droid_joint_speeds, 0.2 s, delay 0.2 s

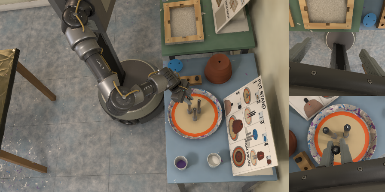R joints 64 50 -93 102 -50 -45 -42, 552 -349 180, 48 -10 -87, -19 -98 0, 15. L joints 108 21 -97 138 -77 11 -152, 362 140 414, 0 0 -100, 0 -100 0, 110. Torso joints 908. Camera 660 -912 1549, -23 37 -90, 97 21 -16

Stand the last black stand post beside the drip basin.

[-0.03, -0.02, -0.01, -0.03, 0.05, -0.01, -0.03, 1.00, 0.00, 0.01, 0.00, 0.01, 0.00, 0.00, 0.00, 0.00, 0.000]
